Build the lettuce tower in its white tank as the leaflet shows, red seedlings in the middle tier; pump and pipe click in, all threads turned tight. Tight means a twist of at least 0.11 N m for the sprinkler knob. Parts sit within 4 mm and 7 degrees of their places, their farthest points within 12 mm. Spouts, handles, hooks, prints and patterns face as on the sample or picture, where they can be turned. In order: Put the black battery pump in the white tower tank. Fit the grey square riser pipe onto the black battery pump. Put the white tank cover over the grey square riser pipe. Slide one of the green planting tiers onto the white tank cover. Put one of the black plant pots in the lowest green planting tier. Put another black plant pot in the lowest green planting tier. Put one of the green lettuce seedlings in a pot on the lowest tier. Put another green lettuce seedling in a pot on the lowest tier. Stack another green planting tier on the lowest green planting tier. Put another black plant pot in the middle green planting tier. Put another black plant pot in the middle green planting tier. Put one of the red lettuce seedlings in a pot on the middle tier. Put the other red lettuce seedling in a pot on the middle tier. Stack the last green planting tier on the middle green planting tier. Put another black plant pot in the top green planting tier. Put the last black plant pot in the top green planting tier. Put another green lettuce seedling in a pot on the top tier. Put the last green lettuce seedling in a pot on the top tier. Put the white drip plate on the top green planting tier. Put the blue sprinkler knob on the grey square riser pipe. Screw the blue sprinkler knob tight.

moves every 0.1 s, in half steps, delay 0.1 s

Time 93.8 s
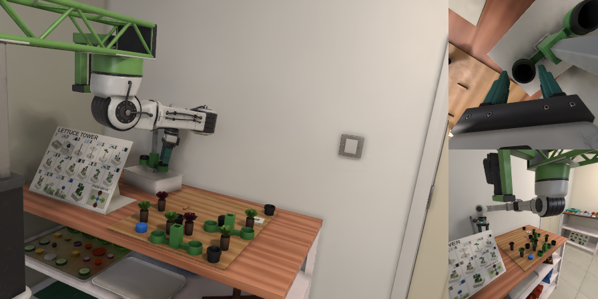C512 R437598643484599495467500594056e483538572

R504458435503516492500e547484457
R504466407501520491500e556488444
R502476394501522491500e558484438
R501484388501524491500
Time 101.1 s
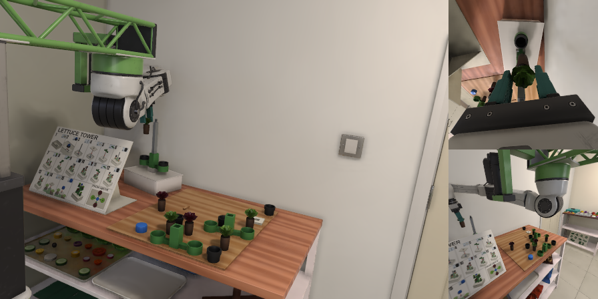C512 R410566665516598493542500591044e434514594

R501592498
R498566499
R500538500
R500516500
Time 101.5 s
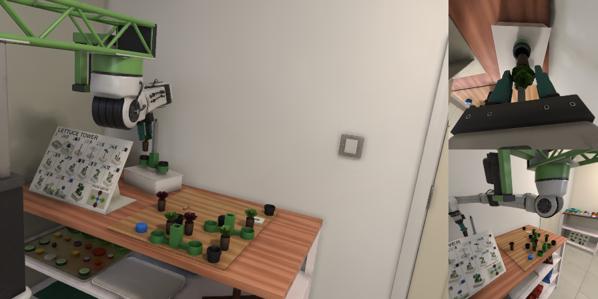C512 R410582665516598493542500591044e435521594

hold
hold
R500508497
R500518497
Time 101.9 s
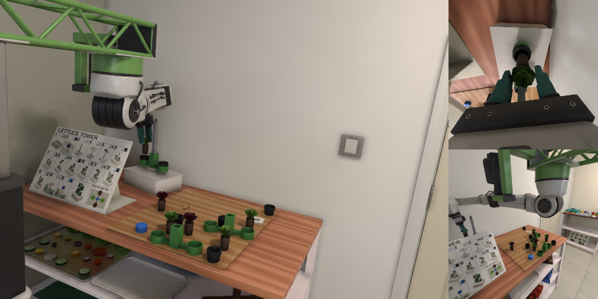C512 R410585665516598493542500591044e435522594

R500528497
R501532498
R500532500
R500530500
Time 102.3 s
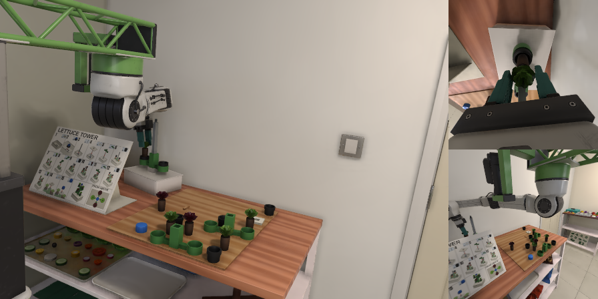C512 R410591664516598493542500591044e435526594

R498522499
R500516500
R500508500
hold
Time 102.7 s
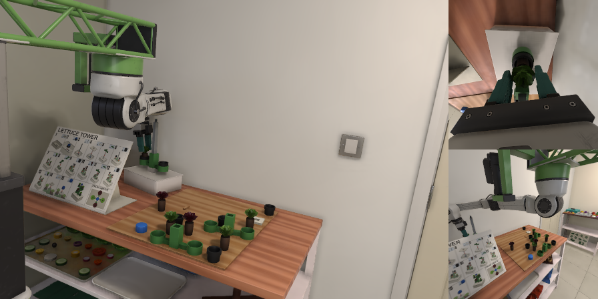C512 R410596664516598493542500591044e435528594

hold
R500500500500500500515
hold
hold
hold
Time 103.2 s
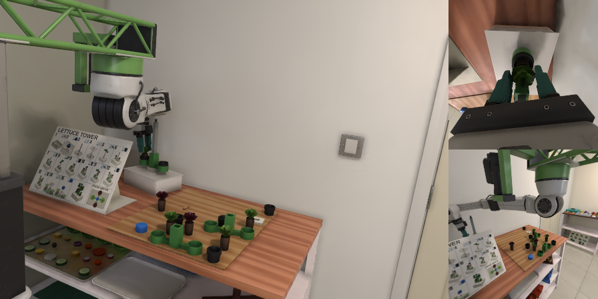C512 R410596664516598493542500591047e435528594

hold
hold
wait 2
R497484500
R494466501
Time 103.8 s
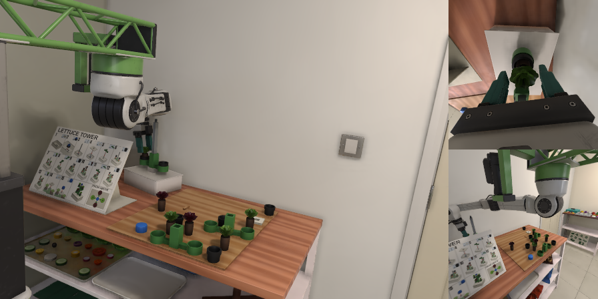C512 R410596664516598493542500591059e435528594

R490440503
R487418505
R483400507500504503500
R482392505500508503507
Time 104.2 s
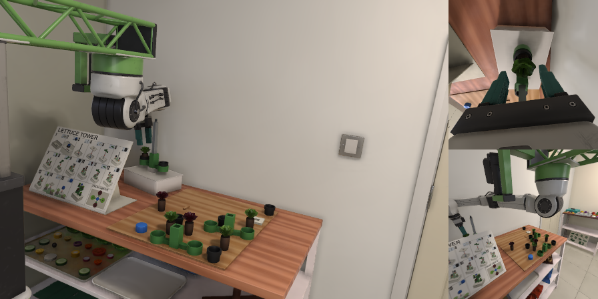C512 R408582665516598493542500591059e432520594

R491388499502510501500
R500390490502510501500
R524402473500510503500
R544418455500510503500
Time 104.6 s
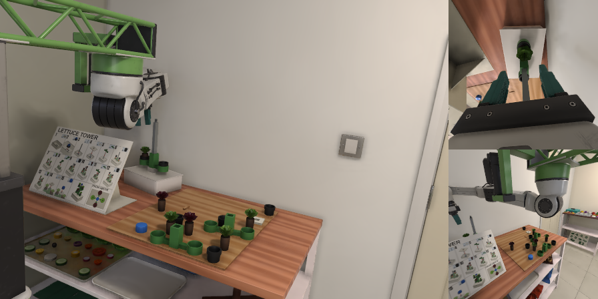C512 R407558664514599493549500587066e433508593

R564440440500512503500
R574460430500512503500
R582480426499512502500
R583492424499512502500
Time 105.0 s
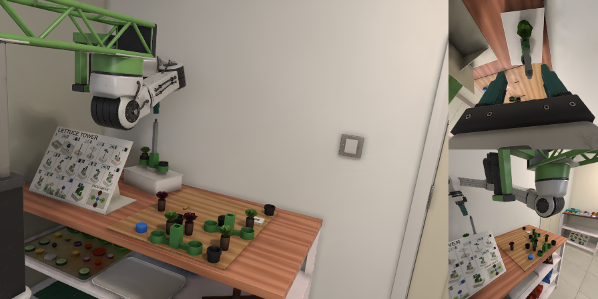C512 R420547652511599493556499583066e458500584

R583502424500512503500
R586508423500512503500
R585514425500512503500
R583518427500514503500
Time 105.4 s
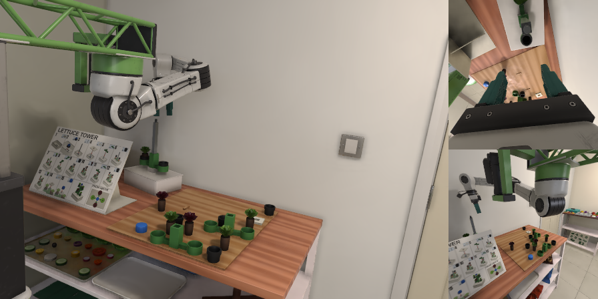C512 R438547636509599493563500578066e481499570

R583522427500514503500
R584526427500514503500
R582528428502512501500
R580530429502512501500
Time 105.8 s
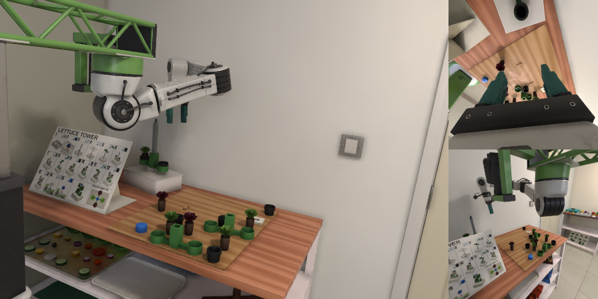C512 R456552620507600493571500571066e498501552

R580532429500512503500
R581534430500514503500
R580534432502514501500
R579536433502514501500
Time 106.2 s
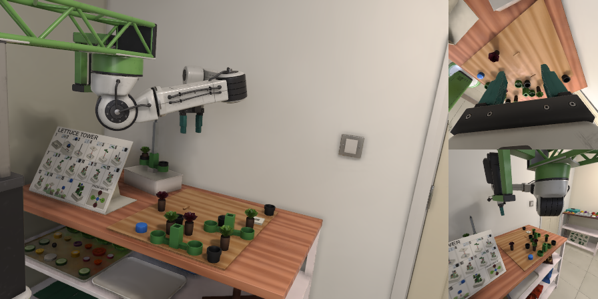C512 R471559607505600494576500565066e507504538

R579540433502512501500
R577540432503512502500
R577542432503512502500
R577544432502512501500
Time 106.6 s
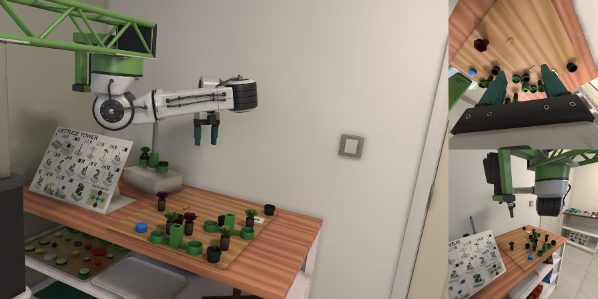C512 R488567593504600496582499557066e514509517

R578546435502512501500
R578546435502512501500e505540420
R577550437502512501500e501538422
R574552437502512501500e496532429
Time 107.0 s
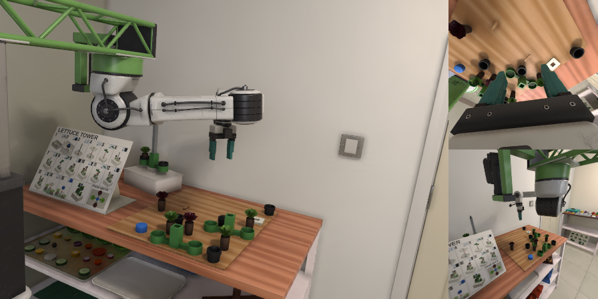C512 R506578577502600497587500549066e516519494

R574554437502512501500e494532429
R573556439502512501500e492538438
R570560439502510501500
R568566442503510500500
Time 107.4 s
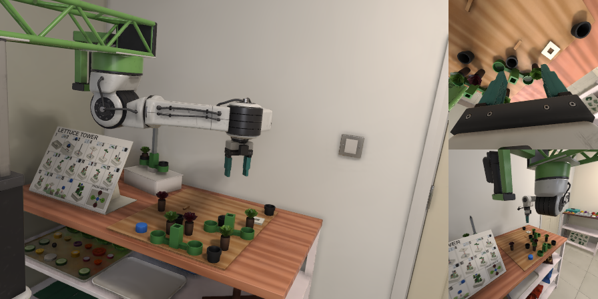C512 R522590564500600499591500541066e514526481

R560568449501510498500
R549568459500508500500
R531556473
R516538484501502498500
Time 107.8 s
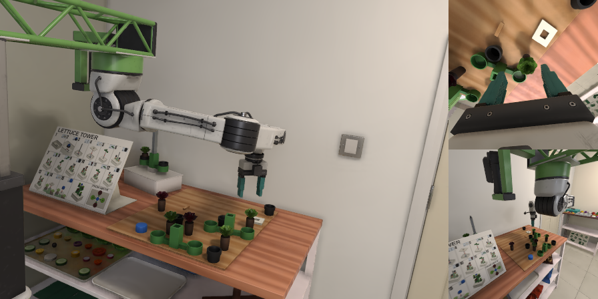C512 R534605553500600499594501535066e512534475

R506518495501502498500
R501506498
hold
hold
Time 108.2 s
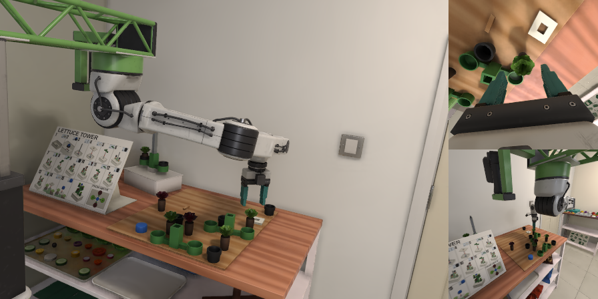C512 R535608552500600500594500534066e512535474

hold
R499512502500500500497
R499528502
R497542500
R500544500500500500497
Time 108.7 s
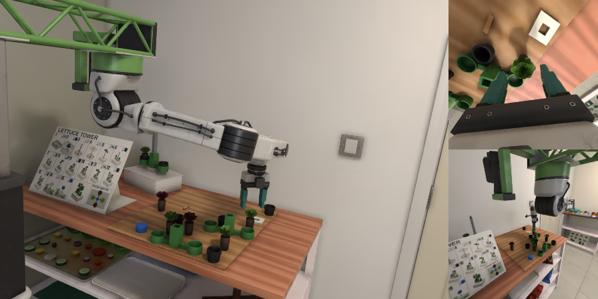C512 R535614553500600500594500535063e512538475

R500538500
R500526500500500500497
R500512500
R500504500500500500497
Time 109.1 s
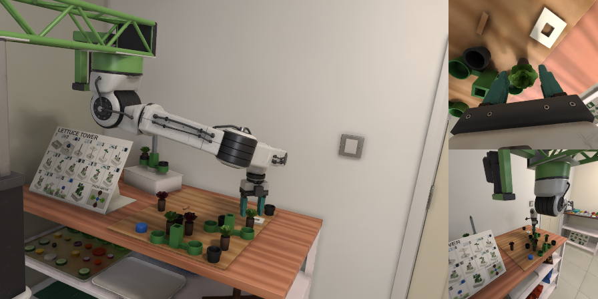C512 R535620553500600500594500535058e511541476

hold
R498500499500500500497
hold
R500498500500500500497
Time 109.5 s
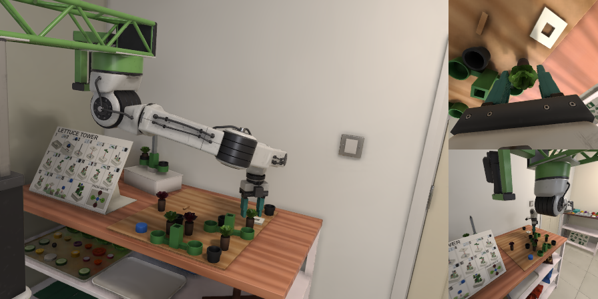C512 R535620553500600500594500535052e511542476

hold
hold
hold
R500500500500500500497
R500500500500500500496
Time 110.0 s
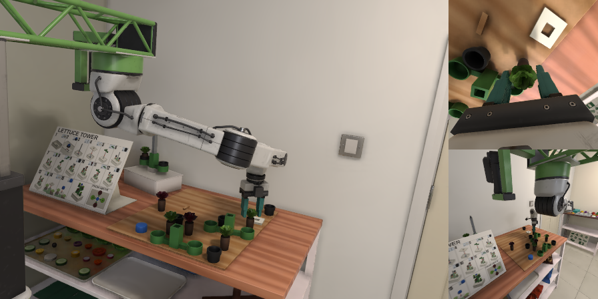C512 R535620553500600500594500535048e511541476

hold
hold
R498484499
R498468499
R495444504
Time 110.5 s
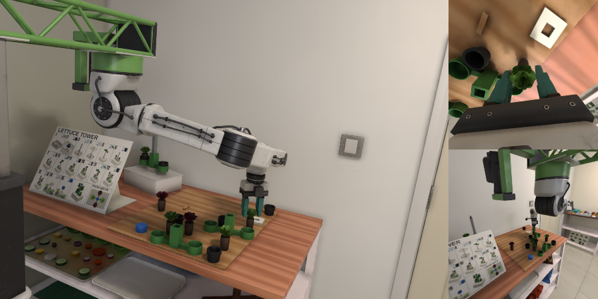C512 R535618553500600500594500535046e512540476

R489428512
R469422530
R449426547
R436434560
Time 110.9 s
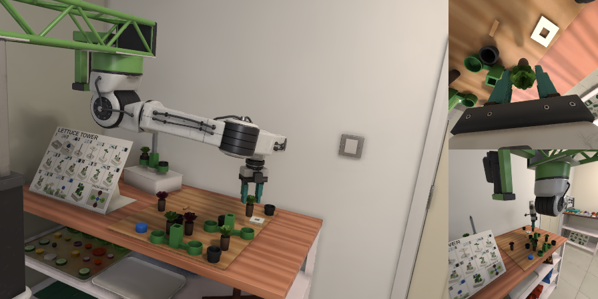C512 R530603557500600500594500535046e513531478

R431444564
R427452566e511486557
R424456569e511486561
R423462571
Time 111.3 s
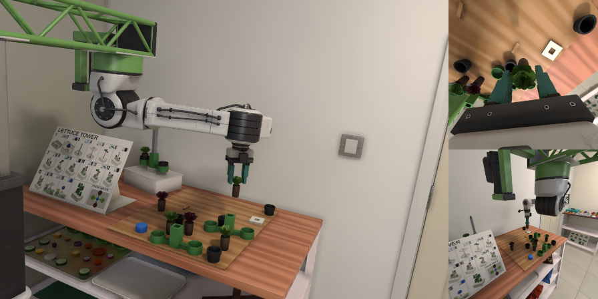C512 R516592571500600500594500535046e516526490

R423464571
R422466572
R422470572
R420474571
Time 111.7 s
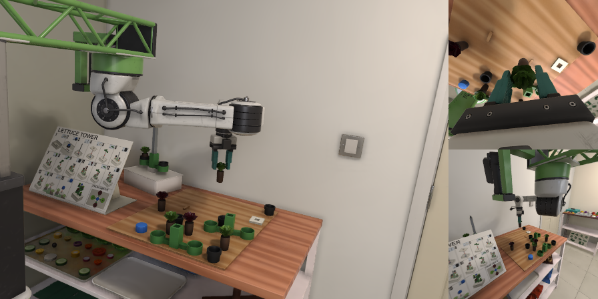C512 R501585584500600500594500534046e516523503

R420474571
R421476574
R421478574
R421480574
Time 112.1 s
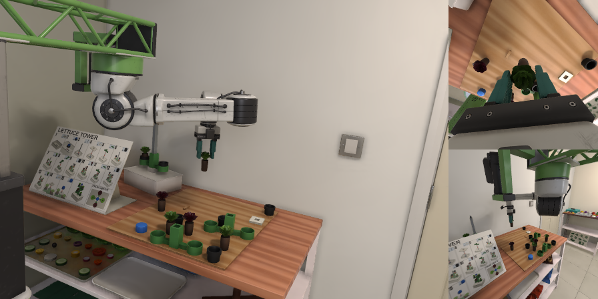C512 R482579602500600499594500534046e512519528

R421482574
R419486573
R419490573
R419494573
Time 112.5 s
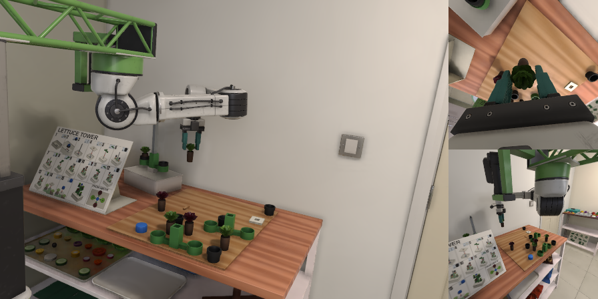C512 R465576617500600499594500534046e504517548

R418498574e443510587
R418504574e438514584
R421512574e433508578
R428526567e437516565
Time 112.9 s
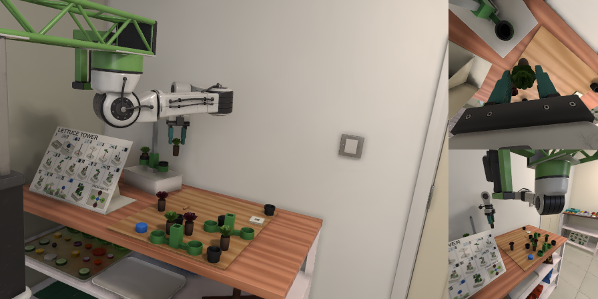C512 R448576633500600499594500534046e490518566

R438536557503500500500
R460538536
R481534516
R497520505
